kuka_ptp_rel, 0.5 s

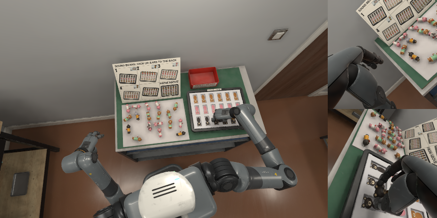R joints -43 61 25 115 101 -63 -67, 319 -459 979, 1 0 -100, 56 83 1, 12, tips 16 27 123, 25 64 125, 6 45 64, -13 42 57. L joints -2 1 6 144 22 -108 -19, 419 249 1111, 0 -1 -100, -89 45 0, 96, tips 17 13 122, 29 -106 123, 6 -107 125, -18 -107 121. Torso joints 813. Base. Camera 129 -19 2093, 33 -13 -93, -39 -92 -1

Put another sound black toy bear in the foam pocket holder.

R: PTP_REL {A1 0.09, A2 -0.46, A3 0.00, A4 -0.89, A5 0.23, A6 -0.56, A7 -1.24}
R: GRIP(0.0)
R: SET_ring({ring_x -0.1, ring_y 1.0, ring_z 0.1})
L: PTP_REL {A1 -0.03, A2 0.00, A3 -0.14, A4 0.07, A5 -0.10, A6 -0.01, A7 0.07}
